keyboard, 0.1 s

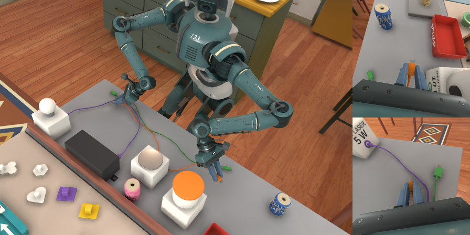R -173 1060 1061, -71 71 6, 9 0 100, 11. L 273 975 613, 43 77 -48, -74 -1 -67, 18. Base. Camera 1097, 8 73 68, 99 -12 0

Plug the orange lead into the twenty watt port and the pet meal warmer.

R> r4 w1 q5 x10 L> a25 r5 w13 e8 x11
